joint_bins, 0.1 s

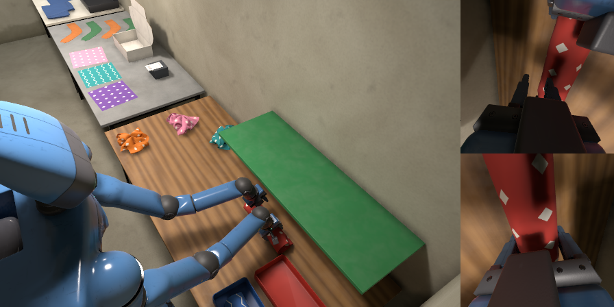R joints -16 42 46 -7 -65 -72, 732 -49 38, 41 0 -91, 91 0 41, 76. L joints -14 39 61 -7 -69 -75, 753 79 101, 51 0 -86, -86 0 -51, 34. Torso joints 672. Base. Camera 135 -597 1348, 38 59 -72, 85 -52 2

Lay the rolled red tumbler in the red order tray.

128 128 129 128 127 128 183 128 126 133 128 126 128 93 128 128 128 128
